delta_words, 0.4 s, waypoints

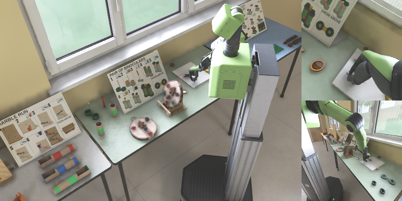R 235 1435 1662, -6 99 -10, -70 3 71, 1, tips 15 36 125, 16 58 126, 7 45 63, -10 43 56. Base. Camera 1480, -4 70 71, 100 6 0

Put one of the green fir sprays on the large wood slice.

R left 1 up 4 away 1 tipaway 1 ccw 1 tipright 1 close 1t502510497i502489496m500500500r500500500 B500500500
